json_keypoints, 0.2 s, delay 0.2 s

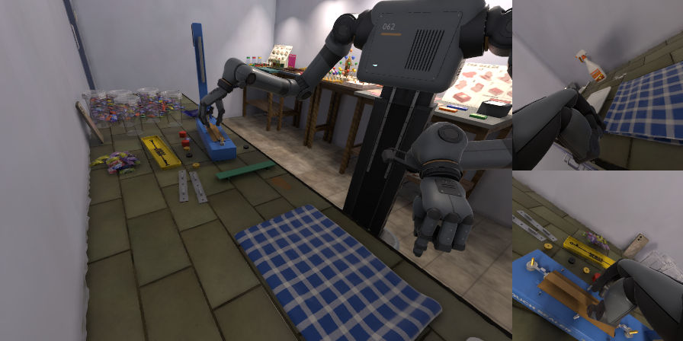R 501 -507 89, 1 3 -100, 91 -41 0, 23, tips 17 27 123, 25 67 125, 6 66 124, -13 40 66. L 599 253 72, 31 15 -94, -85 -40 -34, 0, tips 24 -44 81, 24 -47 124, 6 -44 75, -13 -41 67. Base. Camera 1031 228 395, -64 -59 -50, -69 72 4
{"right": {"points": [498.9, -510.9, 208.6, 481.1, -498.0, 88.7, 520.2, -515.8, 88.7], "thumb": [17.2, 27.0, 123.4], "index": [25.3, 66.5, 124.8], "middle": [5.6, 66.4, 124.3], "ring": [-13.1, 40.2, 65.9]}, "left": {"points": [562.3, 234.6, 184.5, 590.4, 248.7, 68.3, 607.5, 256.7, 75.1], "thumb": [23.7, -43.6, 80.8], "index": [23.5, -47.4, 123.9], "middle": [5.6, -44.1, 74.8], "ring": [-13.1, -40.7, 66.7]}, "base": [0.0, 0.0, 0.000]}

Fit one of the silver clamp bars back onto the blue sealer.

{"right": {"points": [568.1, -464.5, 202.6, 557.0, -455.6, 82.4, 585.4, -469.6, 82.9], "thumb": [17.1, 33.9, 122.7], "index": [25.1, 61.8, 124.1], "middle": [5.6, 63.0, 123.9], "ring": [-13.2, 40.3, 66.3]}, "left": {"points": [562.6, 234.9, 184.3, 590.7, 249.0, 68.0, 607.7, 256.9, 74.8], "thumb": [23.7, -44.0, 80.9], "index": [23.3, -46.8, 123.9], "middle": [5.6, -43.9, 75.4], "ring": [-13.5, -40.7, 66.6]}}
